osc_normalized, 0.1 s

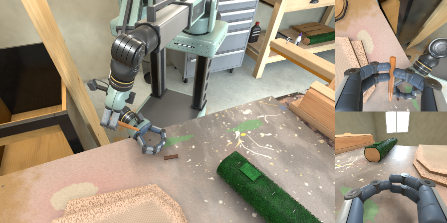R 682 289 49, 24 94 -24, 97 -25 0, 0, tips 0 -7 128, 12 4 130, -12 4 130. L 751 160 186, 14 -28 -95, -96 -27 -6, 4, tips 0 12 129, 12 -9 131, -12 -9 131. Camera 1084 498 657, -65 -31 -69, -42 91 0

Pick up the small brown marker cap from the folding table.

[-0.012, 0.006, -0.003, -0.051, 0.019, -0.054, 0.55, 0.000, -0.076, 0.017, 0.000, 0.068, 0.018, 0.000, 0.078, 0.016, -0.009, 0.050, 0.040, -0.018, 0.017, 0.040, 1.00, 0.000, 0.000, 0.000, 0.000, 0.000, 0.000, 0.000, 0.000, 0.000]
